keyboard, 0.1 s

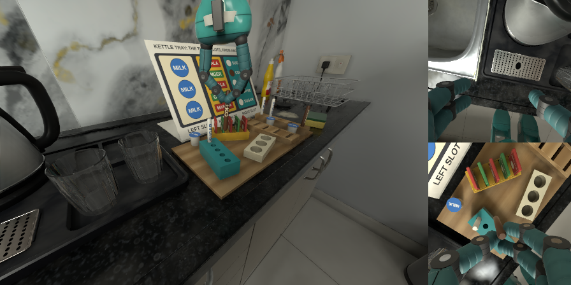R 25 61 300, 10 99 6, 98 -9 -20, 0, tips 0 -8 145, 12 12 147, -12 5 145. L -349 -5 20, -1 100 2, 66 -1 75, 70, tips 0 44 146, 12 -42 147, -12 -42 147. Base. Head -38 30. Camera 215, 0 50 87, 100 0 0

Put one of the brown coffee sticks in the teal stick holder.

R> a5 f4 s3 e1
